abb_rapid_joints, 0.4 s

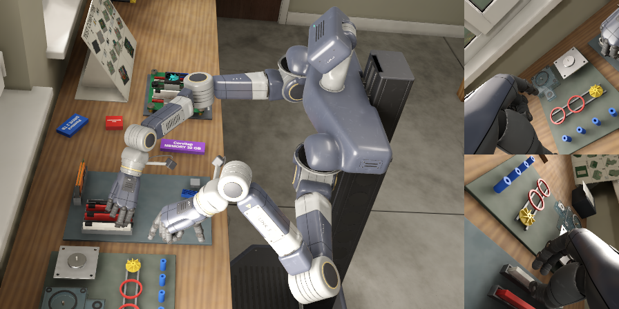R joints -7 82 -81 48 93 -51 -46, 582 185 68, 28 4 -96, 0 100 4, 15, tips 15 32 125, 23 62 126, 7 62 125, -10 40 66, -21 39 60. L joints 80 83 -47 103 80 -97 15, 431 397 251, 1 0 -100, -100 0 -1, 72, tips 15 13 123, 15 -106 123, 6 -43 74, -10 -40 66, -21 -39 59. Torso joints 461. Base. Camera 451 1271 1293, -10 -74 -66, -99 4 11
T_ROB_R: MoveAbsJ [-7.2,82.2,-81.3,47.6,92.7,-51.1,-46.2], vmax, fine, tool0;
T_ROB_R: g_MoveTo 14.7;
T_ROB_R: Set_thumb [15.0,32.1,124.7];
T_ROB_R: Set_index [23.5,62.0,125.5];
T_ROB_R: Set_middle [6.6,61.6,125.3];
T_ROB_R: Set_ring [-9.8,40.0,65.9];
T_ROB_R: Set_little [-21.1,39.0,59.6];
T_ROB_L: MoveAbsJ [80.4,83.5,-47.1,102.6,79.9,-97.5,15.0], vmax, fine, tool0;
T_ROB_L: g_MoveTo 72.1;
T_ROB_L: Set_thumb [15.1,12.6,122.8];
T_ROB_L: Set_index [15.5,-105.6,123.4];
T_ROB_L: Set_middle [6.2,-43.4,74.0];
T_ROB_L: Set_ring [-9.7,-40.3,65.6];
T_ROB_L: Set_little [-21.4,-38.8,59.3];
Set_torso [461.3];
Set_base [0.0,0.0,0.0];

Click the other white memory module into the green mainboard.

T_ROB_R: MoveAbsJ [-7.5,80.4,-81.4,47.2,91.8,-49.8,-46.9], vmax, fine, tool0;
T_ROB_R: g_MoveTo 14.6;
T_ROB_R: Set_thumb [14.9,32.2,124.7];
T_ROB_R: Set_index [23.4,61.9,125.6];
T_ROB_R: Set_middle [6.6,61.5,125.3];
T_ROB_R: Set_ring [-9.9,40.4,65.7];
T_ROB_R: Set_little [-20.8,38.9,59.7];
T_ROB_L: g_MoveTo 72.2;
T_ROB_L: Set_thumb [15.5,12.4,123.0];
T_ROB_L: Set_index [15.4,-106.1,123.5];
T_ROB_L: Set_middle [6.3,-43.4,74.1];
T_ROB_L: Set_ring [-9.7,-40.3,65.7];
T_ROB_L: Set_little [-20.9,-38.9,58.5];
